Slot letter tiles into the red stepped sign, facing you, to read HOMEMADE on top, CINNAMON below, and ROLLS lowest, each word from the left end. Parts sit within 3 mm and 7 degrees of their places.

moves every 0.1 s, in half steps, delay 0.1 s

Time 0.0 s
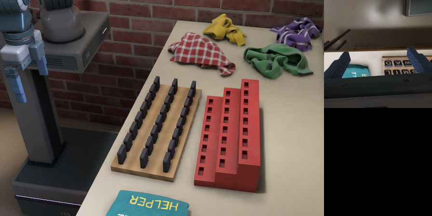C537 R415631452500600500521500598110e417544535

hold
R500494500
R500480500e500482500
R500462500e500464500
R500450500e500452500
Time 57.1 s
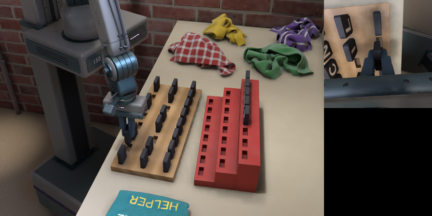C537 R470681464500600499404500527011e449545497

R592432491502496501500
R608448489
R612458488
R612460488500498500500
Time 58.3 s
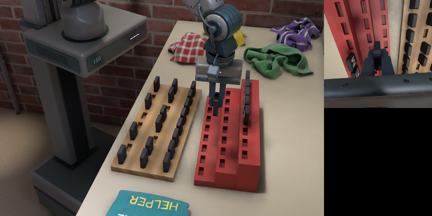C537 R533651457500600500402500522011e473549507

R597510489500496500500
R568554492
R534574496498498499500
R512566496
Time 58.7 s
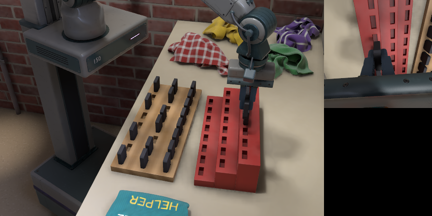C537 R550656455499600500402499520011e485562504

R503538499
hold
hold
hold
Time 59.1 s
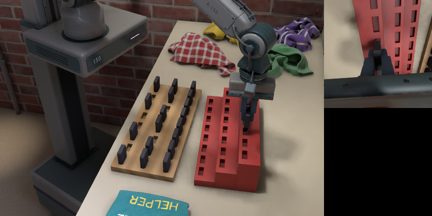C537 R551663455500600500402500520011e487567503

hold
R500500500
R500504500
R501508498
R503512499
R502510501
R500510500
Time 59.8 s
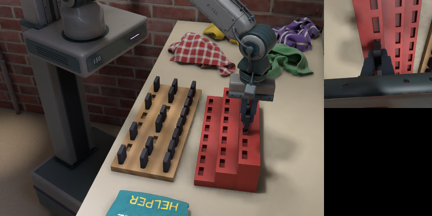C537 R551664455500600500402500520011e488568502

R500510500
R500512500
R500510500
R498510499
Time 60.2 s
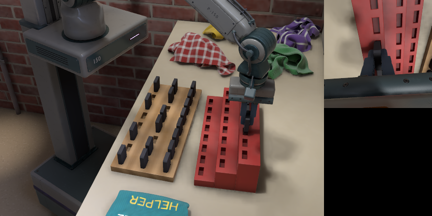C537 R551667455500600500402500520011e488569502

R498510499
R498512499
R500512500
R500512500
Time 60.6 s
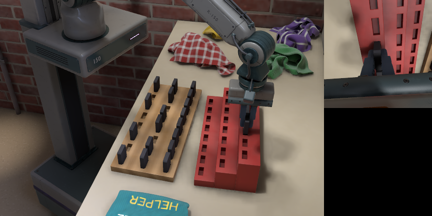C537 R551669455500600500402500520011e488570502

R500510500
hold
hold
R500502500500500500519
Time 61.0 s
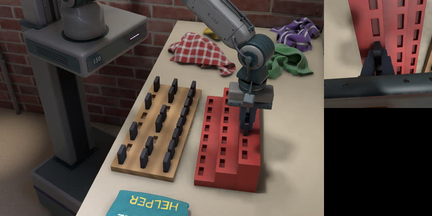C537 R551670455500600500402500520011e489571501

hold
hold
hold
R500498500
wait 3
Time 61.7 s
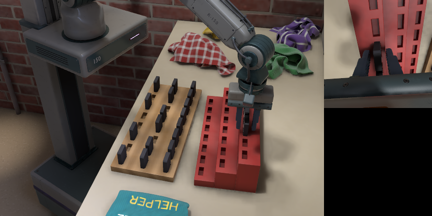C537 R551671455500600500402500520030e489571501

R500486500
R499468502
R493442502
R478430500
R444440495500502500500
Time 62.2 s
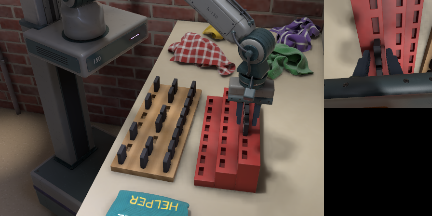C537 R551665455500600500402500520030e487568502

R412468495500504500500
R393496494
R392514496502502501500
R392524496502502501500
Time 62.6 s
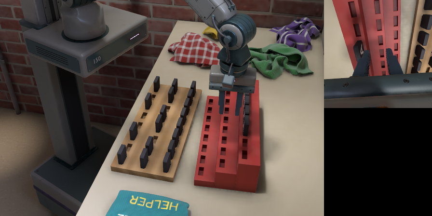C537 R536657454500600499402500521030e477555503

R392528496500504500500
R391528498
R393528499e457476496
R394528497502502501500
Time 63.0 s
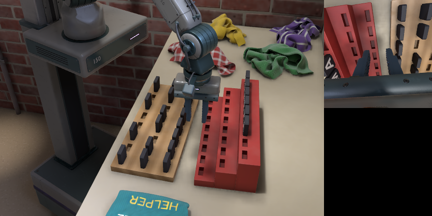C537 R514663454501600499403501523030e466548502

R394530497
R392530496500504500500
R390528495
R392530496499502502500
